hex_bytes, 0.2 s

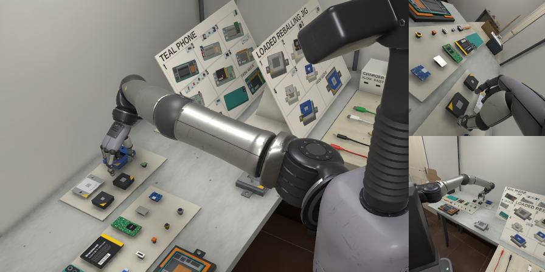R -259 829 966, 0 100 0, -61 0 -79, 34, tips 13 7 105, 13 71 105, 5 37 62, -8 34 55. Base. Camera 900, -3 61 79, 100 6 0

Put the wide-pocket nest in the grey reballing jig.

80180B8A280280677F921800800800800800800800800800800800800800800800
